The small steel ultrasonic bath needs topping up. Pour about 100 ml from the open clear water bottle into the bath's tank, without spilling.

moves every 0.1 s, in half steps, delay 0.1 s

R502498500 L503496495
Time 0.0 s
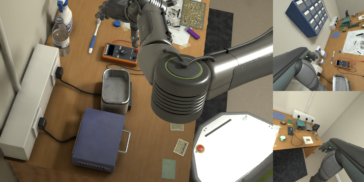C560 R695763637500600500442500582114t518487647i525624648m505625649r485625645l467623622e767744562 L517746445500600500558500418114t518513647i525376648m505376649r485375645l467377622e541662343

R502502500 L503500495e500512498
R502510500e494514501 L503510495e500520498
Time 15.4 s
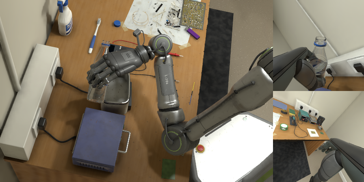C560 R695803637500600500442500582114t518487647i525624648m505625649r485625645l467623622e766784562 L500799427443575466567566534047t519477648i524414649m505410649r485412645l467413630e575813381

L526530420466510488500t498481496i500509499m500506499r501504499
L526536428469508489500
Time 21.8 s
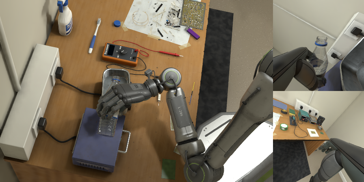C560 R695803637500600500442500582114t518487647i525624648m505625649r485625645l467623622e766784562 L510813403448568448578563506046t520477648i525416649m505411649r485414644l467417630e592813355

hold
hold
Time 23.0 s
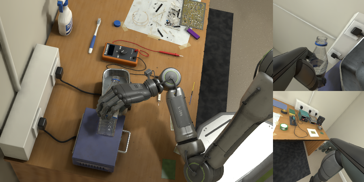C560 R695803637500600500442500582114t518487647i525624648m505625649r485625645l467623622e766784562 L510813404449568448578563506046t520477648i525416649m505411649r485414644l467417630e592813356

L497490505502500500500
L493480514504500501500
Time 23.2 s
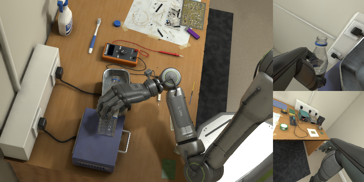C560 R695803637500600500442500582114t518487647i525624648m505625649r485625645l467623622e766784562 L510813404449568448578563506046t520477648i525416649m505411649r485414644l467417630e592813356

L485468530509498504500
L480460544514496505500
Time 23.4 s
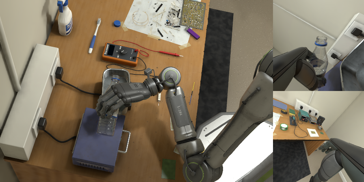C560 R695803637500600500442500582114t518487647i525624648m505625649r485625645l467623622e766784562 L509812405448569449578563506046t520477648i525416649m505411649r485414644l467417630e591813356

L474452562523494509500
L473448575531492509500
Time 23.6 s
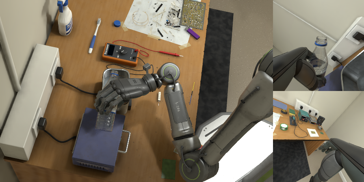C560 R695803637500600500442500582114t518487647i525624648m505625649r485625645l467623622e766784562 L508809408448570451577564509046t520477648i525416649m505411649r485414644l467417630e587813360

L472452587538488511500
L472458595540488511500
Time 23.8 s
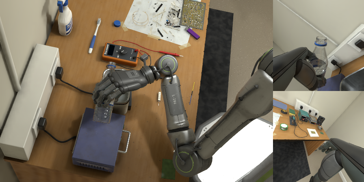C560 R695803637500600500442500582114t518487647i525624648m505625649r485625645l467623622e766784562 L505805415447572456574565517046t520477648i525416649m505411649r485414644l467417630e582813367

L473466599540488511500
L475472601539488509500
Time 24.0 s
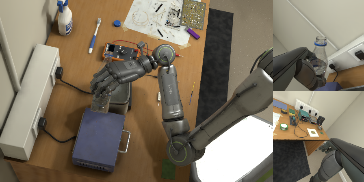C560 R695803637500600500442500582114t518487647i525624648m505625649r485625645l467623622e766784562 L502802424446576463571564528046t520477648i525416649m505411649r485414644l467417630e578814377

L475482603541486509500
L475490603541484509500
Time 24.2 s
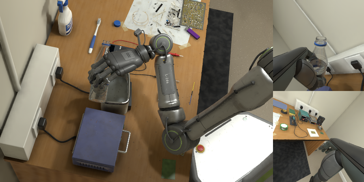C560 R695803637500600500442500582114t518487647i525624648m505625649r485625645l467623622e766784562 L500799433445578470568562538046t520477648i525416649m505411649r485414644l467417630e574814387

L473498601539484507500
L473502599539482507500
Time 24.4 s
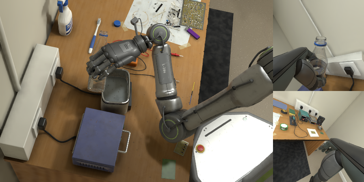C560 R695803637500600500442500582114t518487647i525624648m505625649r485625645l467623622e766784562 L497799443444580478565559549046t520477648i525416649m505411649r485414644l467417630e573814398

L471508593539480507500
L471514591539480507500
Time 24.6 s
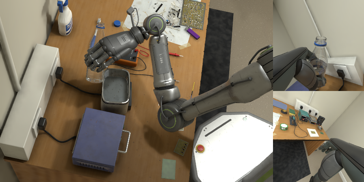C560 R695803637500600500442500582114t518487647i525624648m505625649r485625645l467623622e766784562 L495799452444581484560554559046t520477648i525416649m505411649r485414644l467417630e571813408

L467520586536478506500
L464524581536476506500
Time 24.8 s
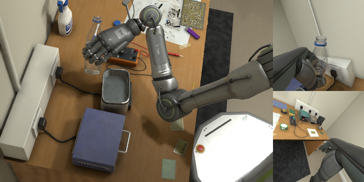C560 R695803637500600500442500582114t518487647i525624648m505625649r485625645l467623622e767784562 L492800461443581490555547569046t520477648i525416649m505411649r485414644l467417630e570812416

L461526575536474504500
L459530570534474504500
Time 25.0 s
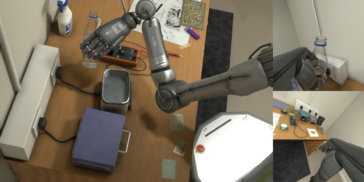C560 R695803637500600500442500582114t518487647i525624648m505625649r485625645l467623622e767784562 L489803468442581495549540578046t520477648i525416649m505411649r485414644l467417630e569809424

L455532562534472504500
L454534554532470507500
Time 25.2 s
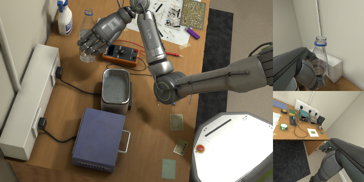C560 R695803637500600500442500582114t518487647i525624648m505625649r485625645l467623622e767784562 L485806475441581498542532585046t520477648i525416649m505411649r485414644l467418630e567806431

L449534545531470507500
L446536540529470507500
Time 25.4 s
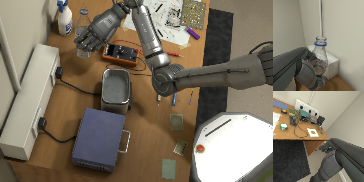C560 R695803637500600500442500582114t518487647i525624648m505625649r485625645l467623622e767784562 L481809481440580501533524591046t520477648i525416649m505411649r485414644l467418630e564802436

L442538533526468506500
L441540527524468506500
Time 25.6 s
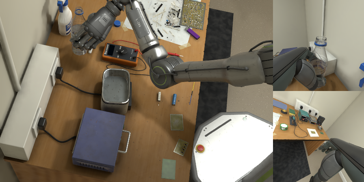C560 R695803637500600500442500582114t518487647i525624648m505625649r485625645l467623622e767784562 L476813485438578502523516596046t520477648i525416649m505411649r485414644l467418630e562798442

L443540520519472504500
L449538512515476503500
